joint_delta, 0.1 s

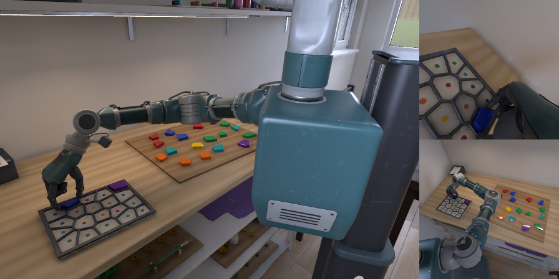R joints 73 29 -76 76 93 -59 -33, 617 -4 26, 0 -1 -100, 30 95 -1, 31, tips 14 15 124, 15 78 126, 6 43 73, -10 41 62, -22 40 56. Torso joints 605. Base. Camera 87 480 503, 23 -88 -42, -96 -27 2

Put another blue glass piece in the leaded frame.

R500500500500500500500501t500500500i500500500m500500500r500500502l500500502 B500500500
